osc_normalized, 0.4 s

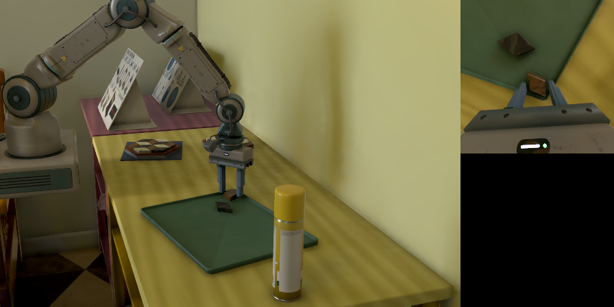R 564 -217 28, 1 0 -100, -68 73 0, 45. Base. Camera 182 -1650 592, 24 92 -30, 97 -26 0

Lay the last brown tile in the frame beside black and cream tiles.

[-0.005, 0.000, -0.002, 0.000, 0.000, 0.001, 0.99, 0.000, 0.000, 0.000]
